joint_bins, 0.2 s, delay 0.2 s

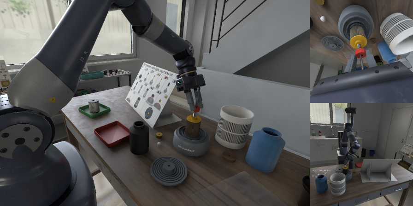R joints -5 46 67 -29 75 -69, 584 -56 187, -5 -47 -88, 99 -11 0, 31. Torso joints 570. Base. Camera 104 -372 438, 59 70 -40, 77 -64 3

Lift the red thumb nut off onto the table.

128 121 118 129 143 120 0 128 128 128 128
